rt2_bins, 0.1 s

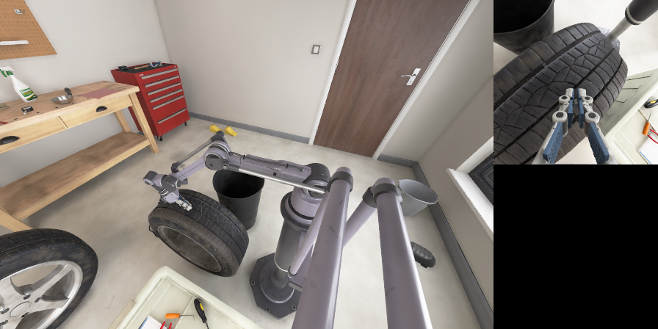R 530 74 686, -38 -22 -90, -74 65 15, 5. Camera 36 403 1396, 33 -69 -64, -90 -43 0

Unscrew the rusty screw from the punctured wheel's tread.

0 128 128 128 128 128 128 255
